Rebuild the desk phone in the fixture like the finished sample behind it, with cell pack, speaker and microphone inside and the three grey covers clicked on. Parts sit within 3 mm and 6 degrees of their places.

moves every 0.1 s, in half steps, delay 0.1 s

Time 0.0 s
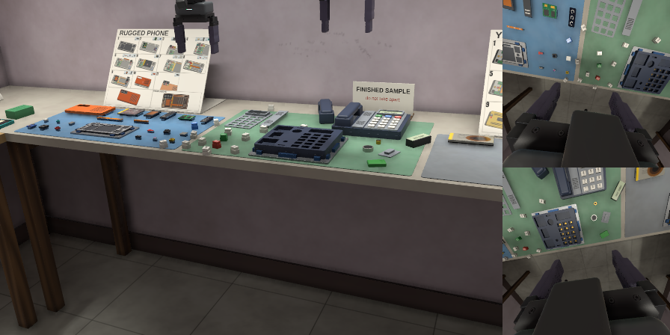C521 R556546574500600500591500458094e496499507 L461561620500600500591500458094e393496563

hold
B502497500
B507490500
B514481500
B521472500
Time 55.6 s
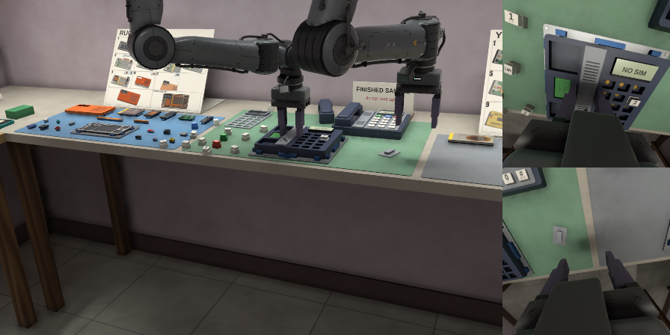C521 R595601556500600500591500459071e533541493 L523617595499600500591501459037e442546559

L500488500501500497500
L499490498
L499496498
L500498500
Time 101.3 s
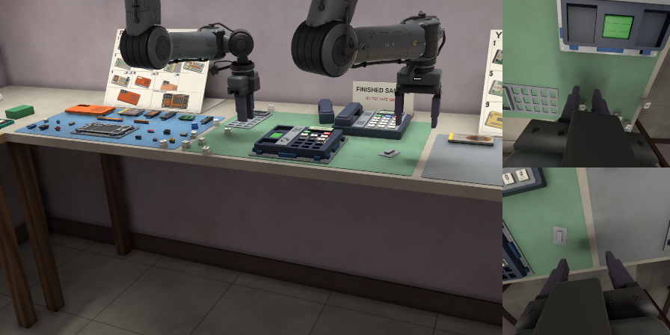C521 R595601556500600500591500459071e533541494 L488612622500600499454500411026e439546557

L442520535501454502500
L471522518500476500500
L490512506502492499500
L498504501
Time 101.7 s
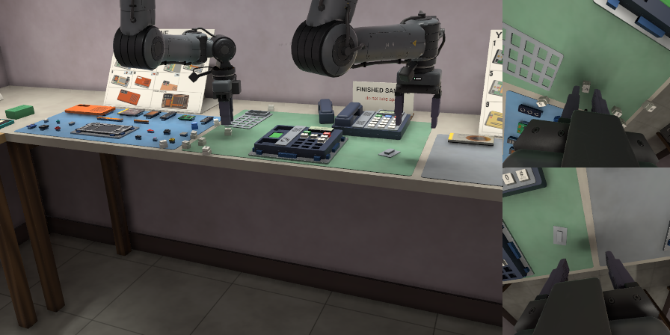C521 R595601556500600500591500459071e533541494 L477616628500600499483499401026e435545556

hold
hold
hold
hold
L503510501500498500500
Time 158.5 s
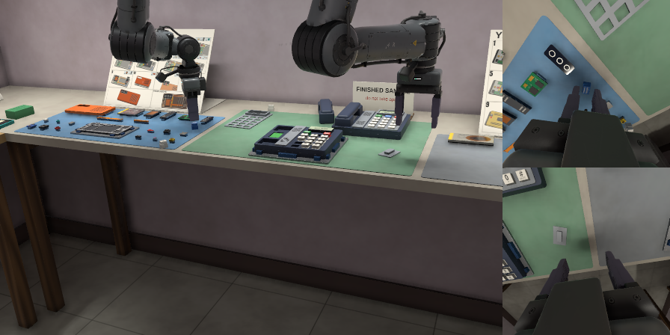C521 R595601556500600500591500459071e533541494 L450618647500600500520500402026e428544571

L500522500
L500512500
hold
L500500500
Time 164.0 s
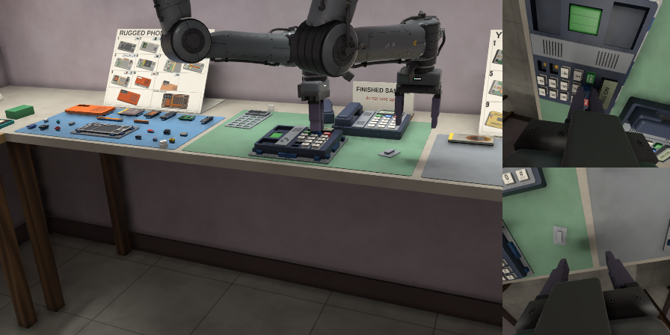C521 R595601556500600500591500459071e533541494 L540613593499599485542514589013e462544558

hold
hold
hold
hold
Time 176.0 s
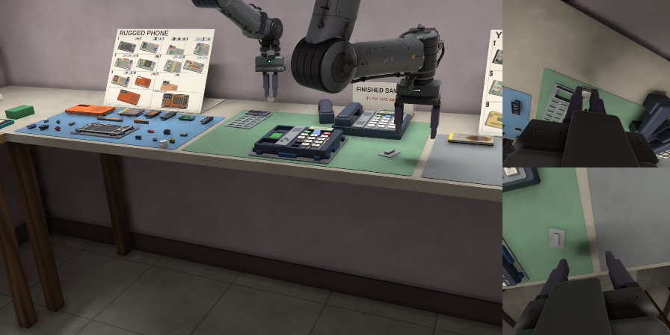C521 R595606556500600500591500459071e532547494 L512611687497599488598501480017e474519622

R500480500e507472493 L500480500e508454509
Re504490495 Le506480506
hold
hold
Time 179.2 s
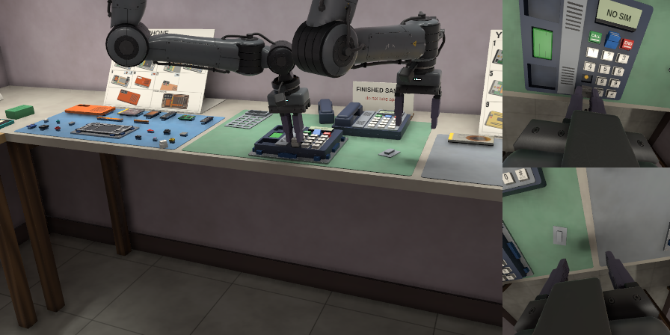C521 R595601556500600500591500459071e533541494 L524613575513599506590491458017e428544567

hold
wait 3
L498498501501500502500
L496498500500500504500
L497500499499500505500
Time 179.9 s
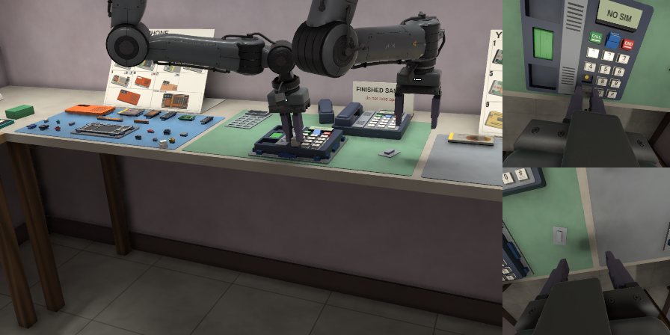C521 R595601556500600500591500459071e533541494 L523613575512599506590492458017e428544567

L501504497
L499506498
L498506501499500503500
L501506502496500512500
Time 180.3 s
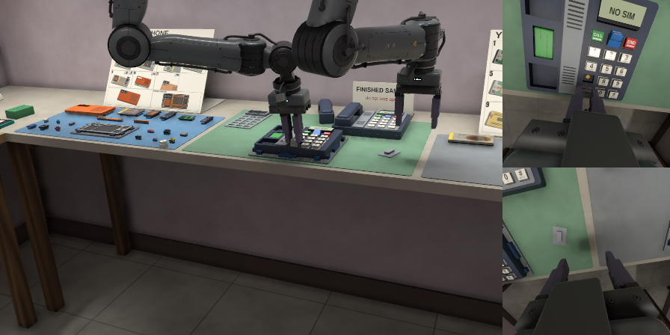C521 R595601556500600500591500459071e533541494 L523614575509599505591494458017e429545566

L501506502491500520500
hold
L500500500499500503500
hold
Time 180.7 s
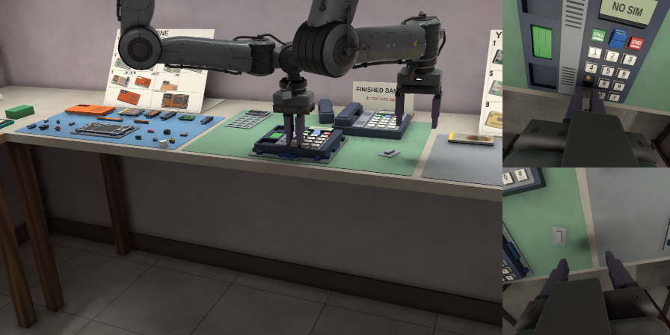C521 R595601556500600500591500459071e533541493 L523615575500600501591500458017e435546561

hold
L500500500500500500510
L500500500500500500506
hold
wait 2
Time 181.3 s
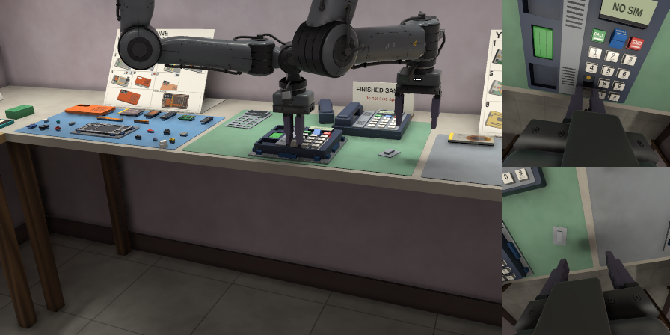C521 R595601556500600500591500459071e533541494 L523615575500600501591500458017e435546562

hold
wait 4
L500498500
L492492502500502500500
L477488509500504500503
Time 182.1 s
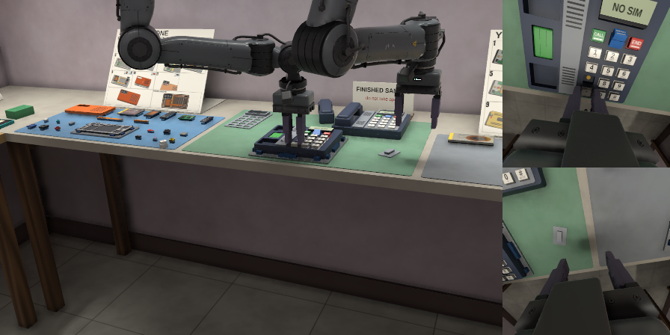C521 R595601556500600500591500459071e533541494 L523614575500600501591500458023e435546562

L444488520498510501500
L416488531498516501500
L394494537500520500500
L385498542500522500500
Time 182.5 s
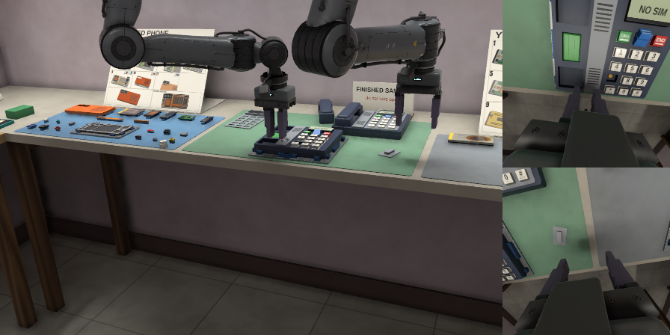C521 R595601556500600500591500459071e533541494 L509612580500600500587500450026e425544557

L383500543501522502500
L384502540501522502500e450470446
L385500542500524500500e471474441
L384500545500524500500e489478436
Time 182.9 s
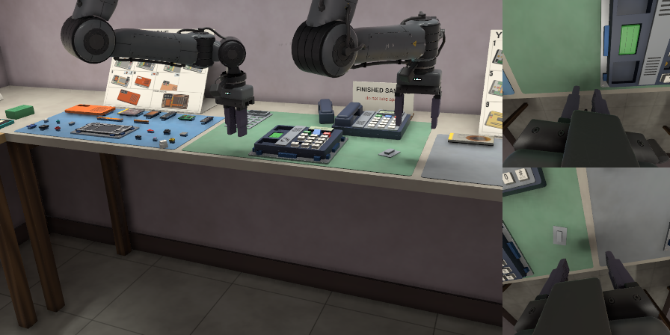C521 R595601556500600500591500459071e533541494 L483612589500600500576500435026e411537544

L383504543501522502500
L383508543501522502500
L382512544501522502500
L383514543501522502500
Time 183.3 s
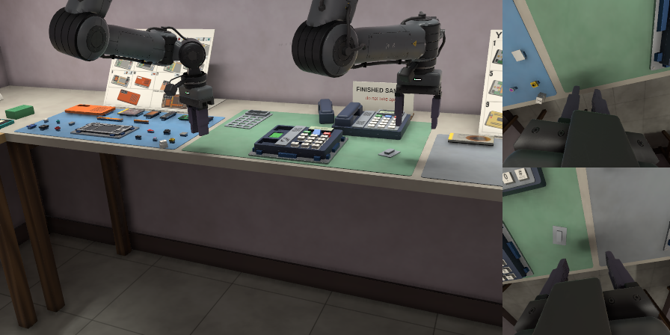C521 R595601555500600500591500459071e533541494 L457613599501600501563500423026e411533532

L391514541499520503500
L404512535498518501500
L437508524500512500500
L468504513
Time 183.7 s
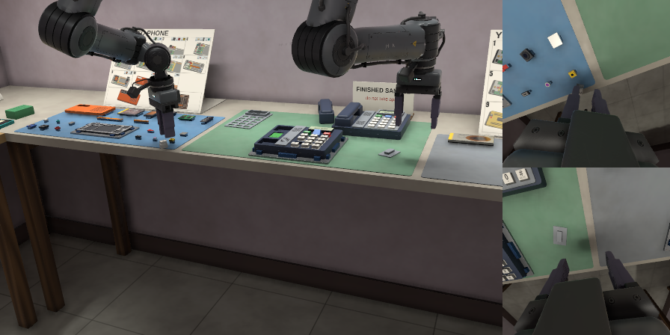C521 R595601556500600500591500459071e533541494 L434616607500600500551500414026e404531537

L489502505
L498500501500500500500
hold
R500500500
hold
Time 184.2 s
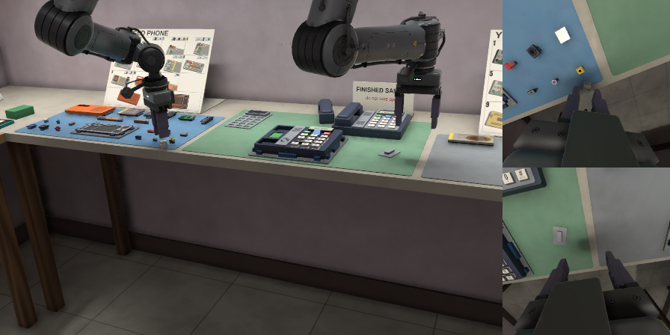C521 R595601556500600500591500459071e533541493 L432616608500600500550500413026e401530538

hold
L502510499
L502520499
L502524499
L500522500
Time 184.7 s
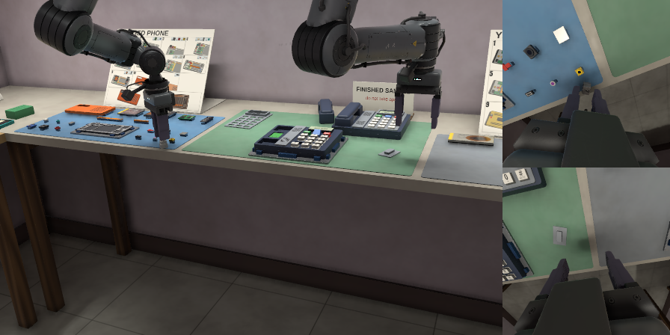C521 R595601556500600500591500459071e533541494 L432618607500600500550500413026e401530538

L500512500
hold
L500500500
L500500500500500500483
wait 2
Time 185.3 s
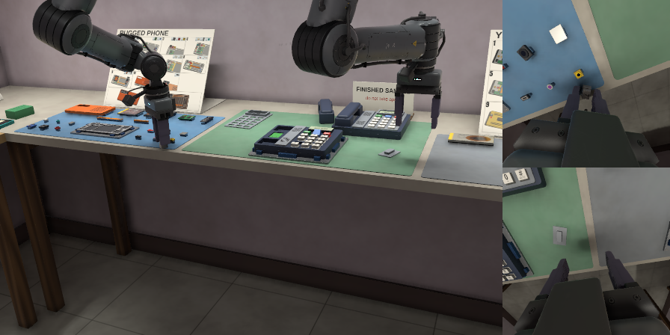C521 R595601556500600500591500459071e533541494 L432621608500600500550500413026e400530539

hold
hold
hold
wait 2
L502492499500498500506
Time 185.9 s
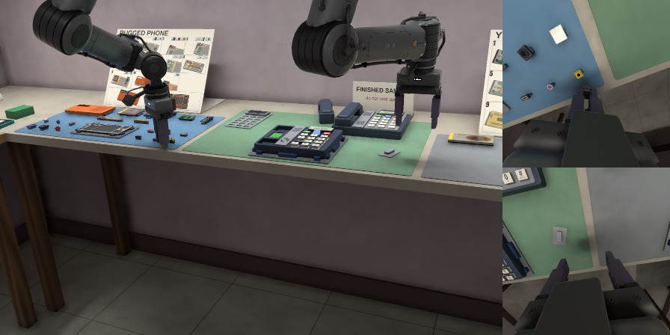C521 R595601556500600500591500459071e533541494 L432621608500600500550500413013e400530539

L506478499498496501500
L526458493498484501500
L552444485498466501500
L579454475498448501500
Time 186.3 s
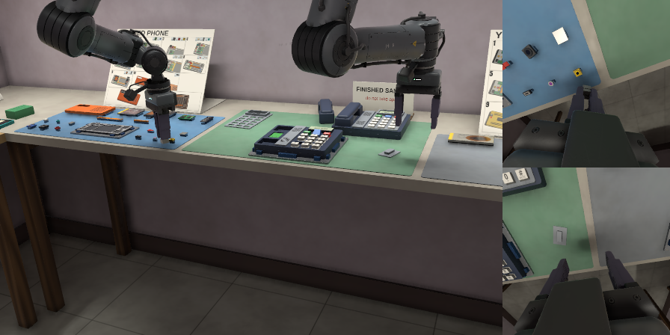C521 R595601556500600500591500459071e533541493 L436614606500600500558500419013e410534535

L602474471497434499500
L611488467497426499500e603512454
L614496468496424498500e535494465
L611500467496424498500e477490493
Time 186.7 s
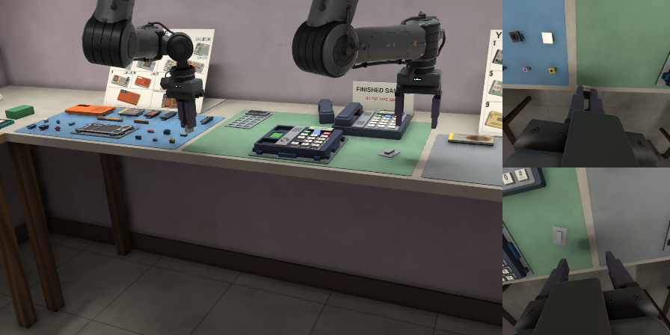C521 R595601556500600500591500459071e533541493 L455609601501600498587499451013e429538528

L608500469498426497500e455496518
L611500467500426496500
L613502466500426496500
L612502464499426494500
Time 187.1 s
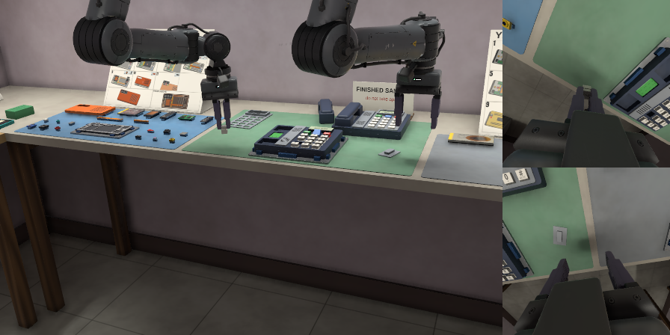C521 R595601556500600500591500459071e533541494 L480608594503600498600497508013e422537532

L613500466499426494500
L613500466499426494500
L608502466501426495500
L601502469501432495500
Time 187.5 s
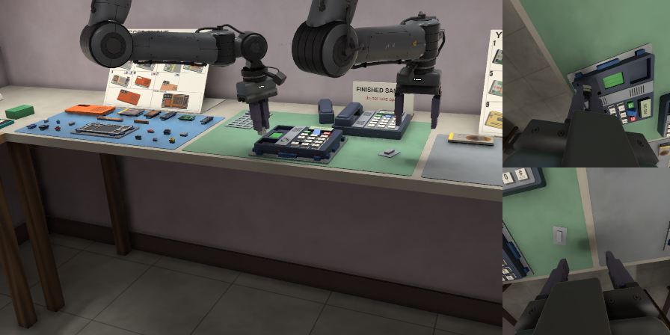C521 R595601556500600500591500459071e533541493 L509609585508600501574494567013e423543552

L588504475501440495500
L561510481500458496500
L530516491501478497500
L510516496
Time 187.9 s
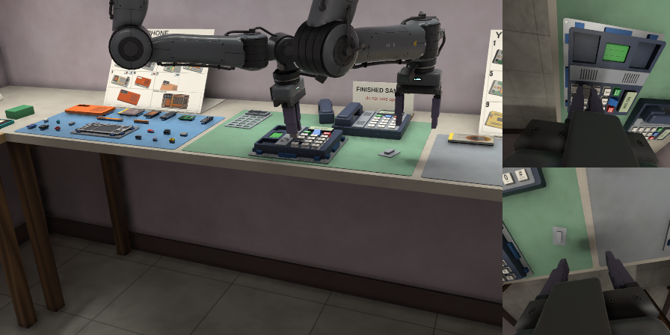C521 R596601556500600500591500459071e533541493 L525610581510599505544491589013e431545560

L500512500
L500506500
hold
hold
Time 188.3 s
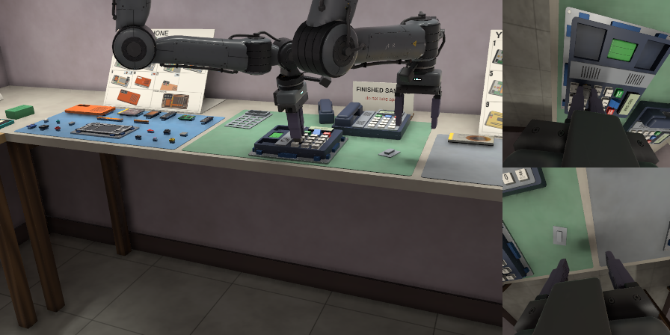C521 R595601556500600500591500459071e533541494 L526613580510599505541491591013e432545560

L500500500
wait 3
L500500500501500506500
L500502500502498508500
L501504502503498505500
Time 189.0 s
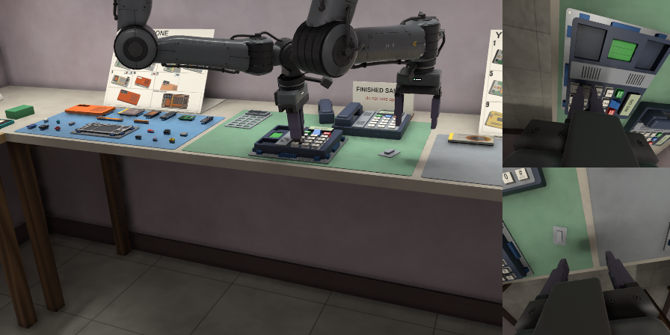C521 R595601556500600500591500459071e533541494 L526613580507600506542491591013e433545561

L500506500
L497506499499500503500
L497504499498500504500
L500506500493500511500
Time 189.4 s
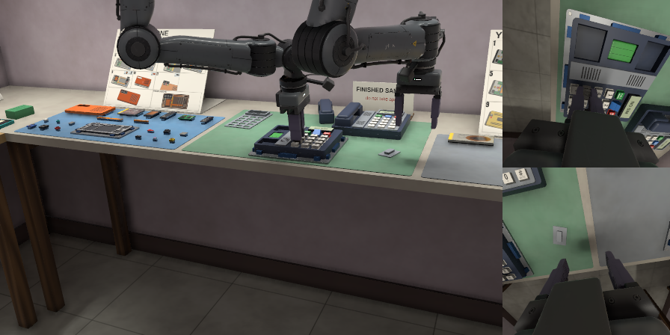C521 R595601556500600500591500459071e533541494 L526614580505600506541492591013e435546563

L501506502490500518500
L503504501494500513500
L500500500
hold
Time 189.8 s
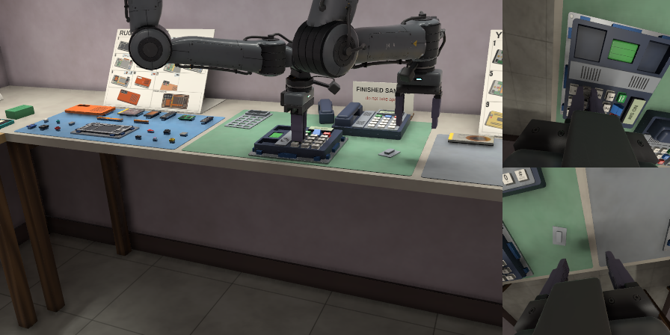C521 R595601556500600500591500459071e533541494 L526615580496600502541500591013e441546562

hold
L500500500500500500510
L500500500500500500506
hold
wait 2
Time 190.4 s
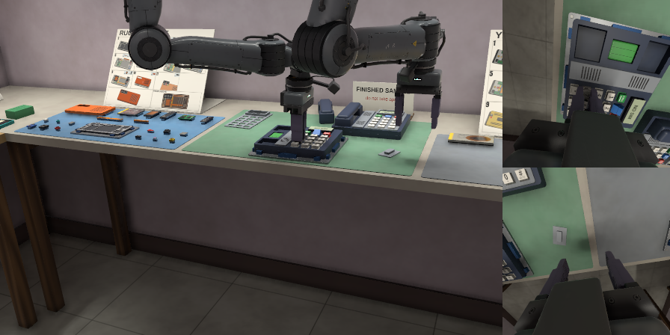C521 R595601556500600500591500459071e533541494 L526615580496600502542500591013e441546562

hold
hold
L500494500500502500500
L501486502500506500510
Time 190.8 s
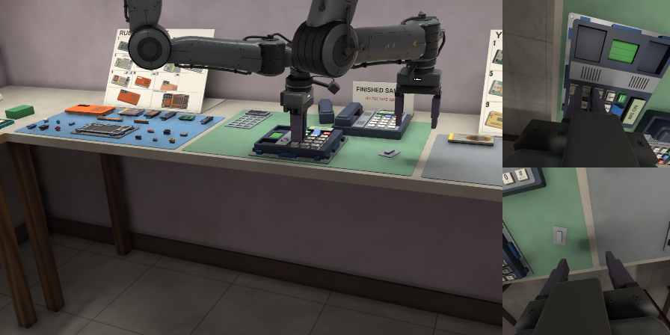C521 R595601556500600500591500459071e533541494 L526614580496600502542500591019e440546562

L507480507499520498500
L513478513499540498500
L520484518496562498500
L526494527495580496500
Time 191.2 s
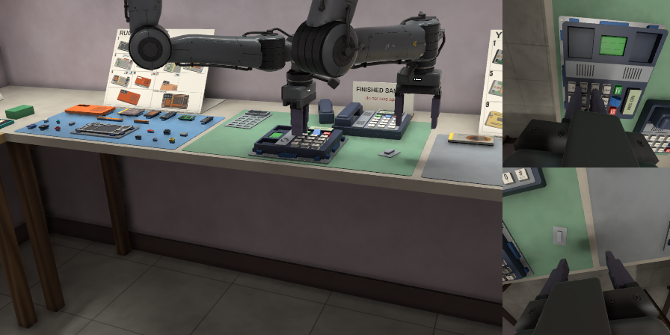C521 R595601556500600500591500459071e533541494 L528611582497600502556500583020e441546563

L528500527494588494500
L528498527493588497500
L528500527492588498500
L529500529492588498500
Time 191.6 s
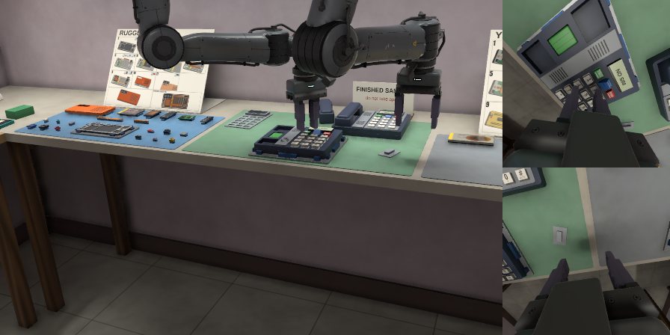C521 R595601556500600500591500459071e533541494 L533610588500600498595500532029e448546561

L526500527493582500500
L521500522494572501500e554492523
L514500515497550502500
L508500509498526501500
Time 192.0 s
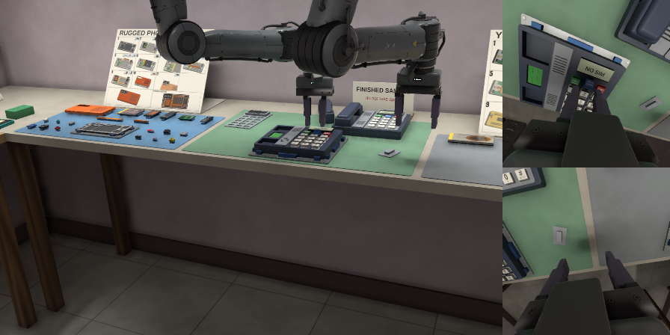C521 R595601556500600500591500459071e533541493 L539610593497600493595500470029e460545564

L501500502498510501500
hold
L502500499
hold
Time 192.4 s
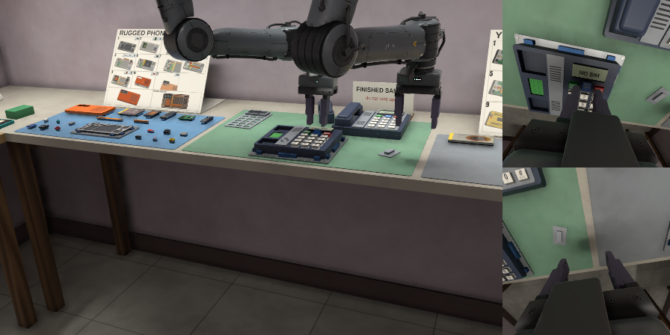C521 R595601556500600500591500459071e533541494 L540610594496600492591500458029e463544565

hold
hold
L500504500
L500508500
L499516498
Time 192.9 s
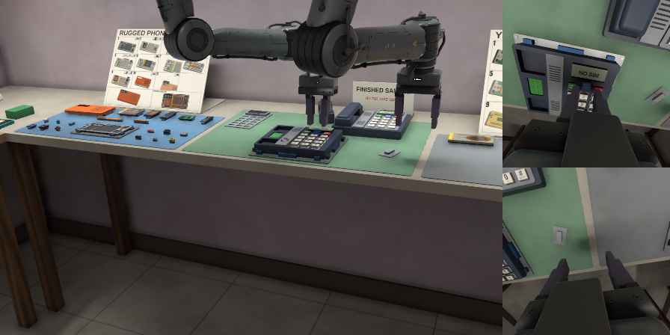C521 R595601556500600500591500459071e533541494 L540610594496600492591501458029e463544565

L499522498
L499520498
L499512498
hold
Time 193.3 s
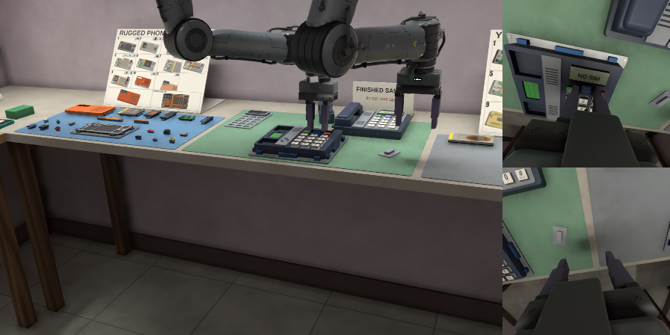C521 R595601556500600500591500459071e533541494 L540614594496600492591501458029e462544567

hold
L500500500499500498485
hold
hold
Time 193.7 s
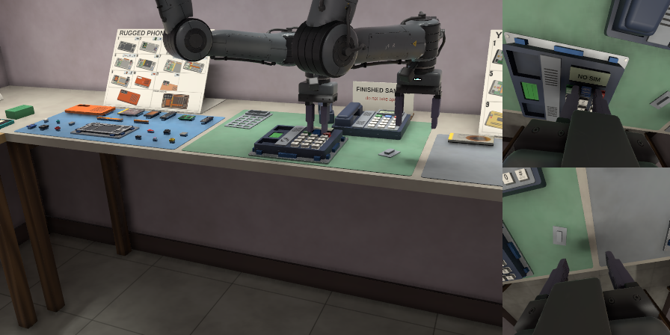C521 R595601556500600500591500459071e533541494 L540615594496600492591500458029e462544567

L500500500
hold
hold
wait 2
L500496500
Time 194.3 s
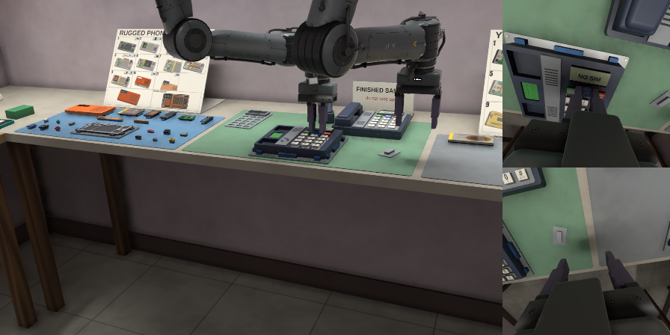C521 R595601556500600500591500459071e533541494 L540615594496600492591500458019e462544567

L500490500
L500484500
L495480503503500501500
L480482510510500496500
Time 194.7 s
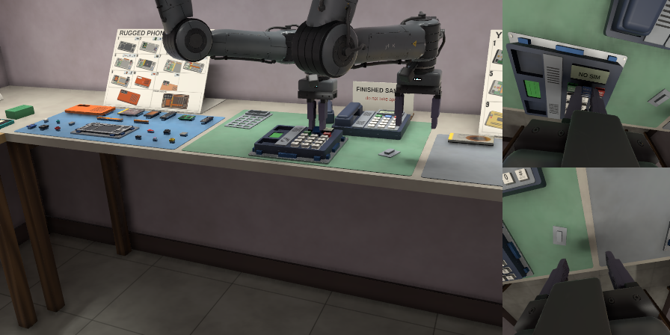C521 R595601556500600500591500459071e533541494 L540611594497600492591500459019e462544566

L462488519516500492500
L445496524524500490500
L438500529528500488500
L436500530529502487500
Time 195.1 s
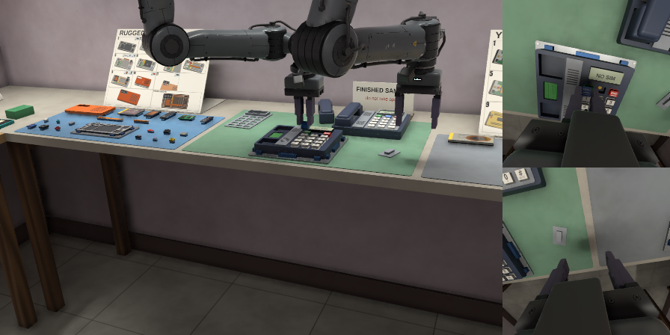C521 R595601555500600500591500459071e533541494 L529610599504599510591501459019e442545572

L438498529528502485500
L438500529528500485500
L438502529527500486500
L441502527525502487500e452426614
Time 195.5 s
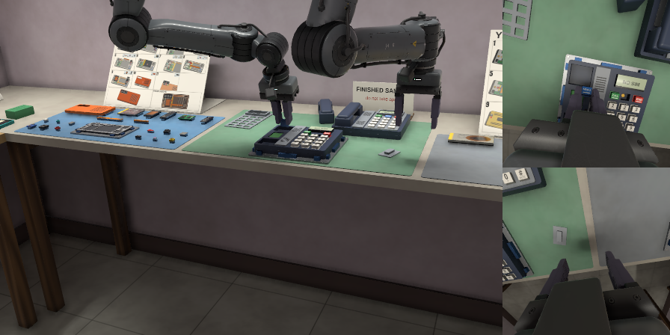C521 R595601556500600500591500459071e533541494 L517609605513595530591500458019e424538591

L445502522522502489500e476432592
L444504520523500491500e499442578
L442504524524500490500e516454565
L442504524526500489500e529468548
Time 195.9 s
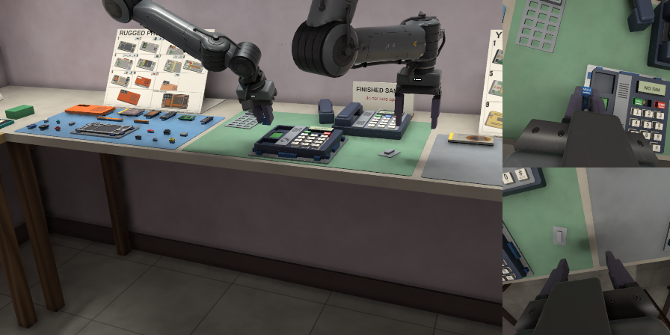C521 R595601556500600500591500459071e533541493 L504610611522586546591500458019e418523613

L446510523524500490500e528490523
L458520519518498491500e513512494
L476532510511498495500e499524475
L491540501e495526468
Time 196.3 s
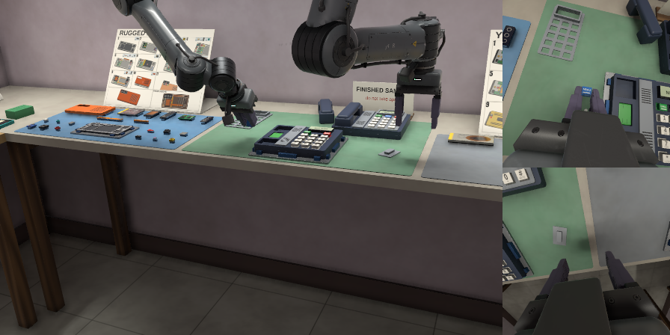C521 R595601556500600500591500459071e533541494 L494613615527576558591500458019e422520618

L501534497
L502522499
hold
L499502498
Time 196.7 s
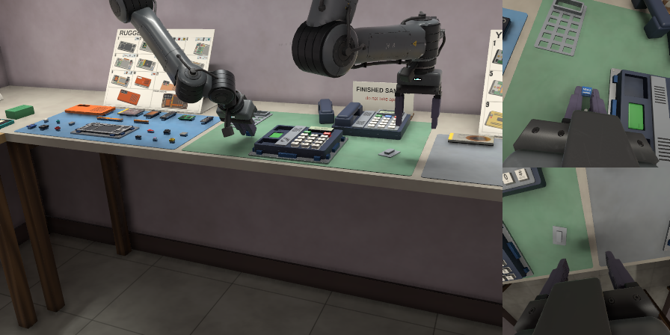C521 R595601556500600500591500459071e533541494 L493619615527576559591500458019e421524613

hold
hold
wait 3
L500504500
L501508502
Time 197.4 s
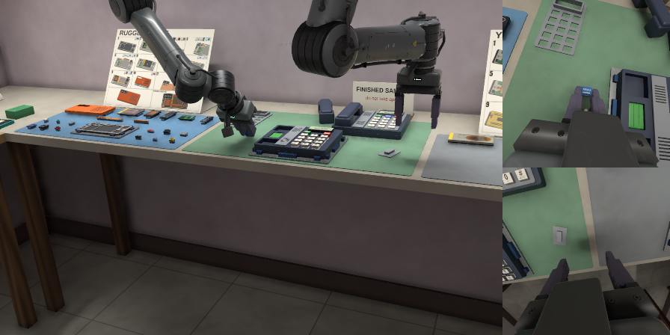C521 R595601556500600500591500459071e533541494 L493619615527576559591500458019e421524613

L500508500
L500506500500500500511
L500504500
hold
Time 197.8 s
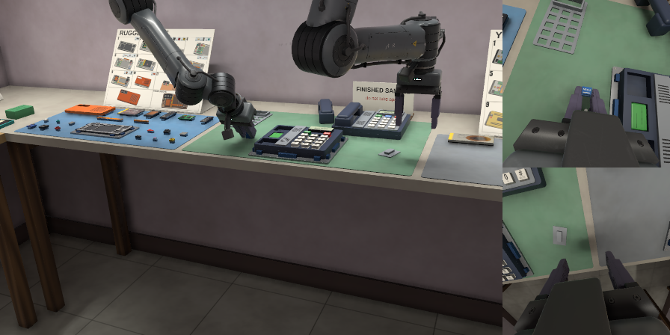C521 R595601556500600500591500459071e533541494 L493621615527576559591500458019e421525613

hold
hold
hold
hold
